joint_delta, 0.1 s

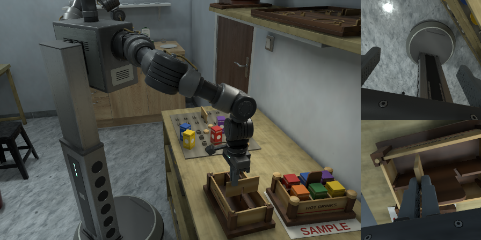R joints 86 123 -113 84 -63 5 87, 20 -757 163, 0 0 -100, 57 82 0, 5. L joints 136 29 -111 144 -59 25 -155, 338 190 415, 0 0 -100, 0 -100 0, 110. Torso joints 862. Base. Camera -636 -1092 770, 67 58 -46, 65 -76 -2

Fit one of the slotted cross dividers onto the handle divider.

R509498484497510498499495 B500500500
